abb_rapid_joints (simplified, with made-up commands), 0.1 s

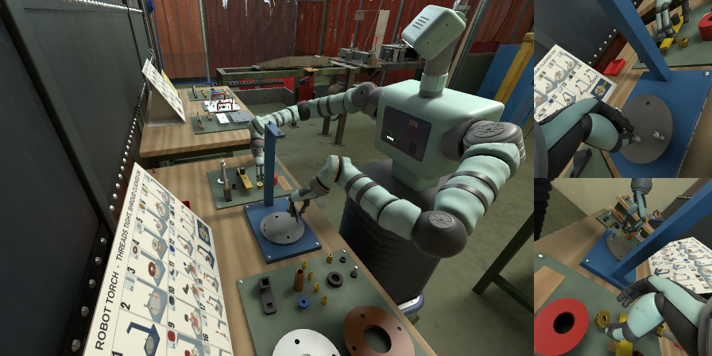R joints 44 62 -35 91 117 -75 -27, 518 -263 66, 0 0 -100, 33 94 0, 37, tips 13 14 104, 20 64 105, 5 64 105. L joints 72 41 -69 114 64 -92 98, 480 25 87, -1 0 -100, -95 32 1, 0, tips 14 -33 104, 20 -45 105, 4 -46 105. Torso joints 213. Base. Camera 781 569 624, -28 -79 -55, -95 32 1
T_ROB_R: MoveAbsJ [44.0,61.8,-34.9,90.7,116.7,-75.1,-27.1], v10, fine, tool0;
T_ROB_R: g_MoveTo 37.0;
T_ROB_R: Set_thumb [12.7,14.4,104.3];
T_ROB_R: Set_index [19.7,64.1,105.4];
T_ROB_R: Set_middle [5.4,63.9,105.2];
T_ROB_L: MoveAbsJ [71.5,40.8,-69.4,114.2,64.4,-91.9,98.2], v10, fine, tool0;
T_ROB_L: g_MoveTo 0.1;
T_ROB_L: Set_thumb [13.7,-33.2,103.9];
T_ROB_L: Set_index [19.5,-45.4,105.3];
T_ROB_L: Set_middle [4.3,-46.3,104.8];
Set_torso [212.5];
Set_base [0.0,0.0,0.0];

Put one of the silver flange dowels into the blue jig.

T_ROB_R: MoveAbsJ [44.0,61.9,-34.8,90.8,116.8,-75.1,-27.1], v10, fine, tool0;
T_ROB_R: g_MoveTo 36.9;
T_ROB_R: Set_thumb [12.8,15.2,104.6];
T_ROB_R: Set_index [19.7,64.2,105.4];
T_ROB_R: Set_middle [5.4,63.7,105.3];
T_ROB_L: MoveAbsJ [74.8,31.0,-70.9,103.8,64.1,-97.0,107.1], v500, fine, tool0;
T_ROB_L: g_MoveTo 0.0;
T_ROB_L: Set_thumb [13.6,-43.3,100.1];
T_ROB_L: Set_index [18.7,-40.0,103.1];
T_ROB_L: Set_middle [4.4,-39.9,101.4];
Set_base [0.1,-0.2,0.0];
